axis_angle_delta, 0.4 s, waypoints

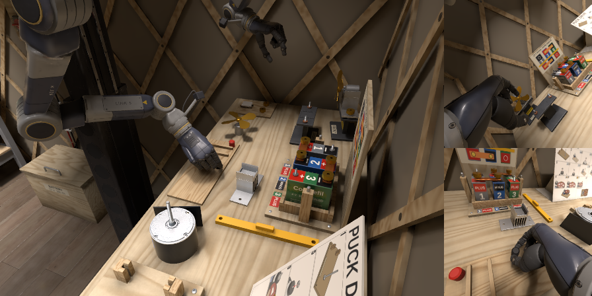R 274 12 28, 30 36 -88, 77 -64 0, 5, tips 15 32 124, 15 62 125, 6 44 72, -10 40 63, -21 39 57. L 364 346 260, 48 -21 -85, -78 35 -52, 31, tips 15 -15 125, 15 -78 125, 6 -43 74, -10 -41 66, -22 -39 59. Base. Camera 579 -625 574, -34 75 -57, 92 38 -5

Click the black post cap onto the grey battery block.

right position: 0.0 0.0 0.2; gripper: 0.0; thumb: 0.1 1.5 -0.5; index: 0.2 -1.3 -0.5; middle: 0.0 0.0 -0.4; ring: 0.0 0.0 -0.4; little: 0.0 0.0 -0.3
left position: 0.0 0.0 0.0; rotation: 0.71 -0.69 0.15 0.1; gripper: 3.0; thumb: 0.0 0.1 0.0; index: 0.0 0.0 0.0; middle: 0.0 -0.1 -0.1; ring: 0.0 0.0 -0.1; little: 0.0 0.0 -0.1
base: 0.0 0.0 0.0
